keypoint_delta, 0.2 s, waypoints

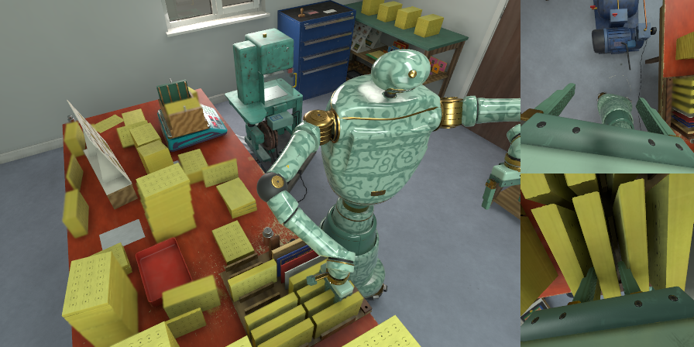R 198 1029 502, 0 100 0, -45 0 89, 38. L 706 743 642, 3 97 -24, -99 0 -15, 110. Base. Camera 1156, -3 68 73, 100 4 0

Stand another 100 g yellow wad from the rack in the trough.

R500501500495499509505499489 L500500500 B500500500
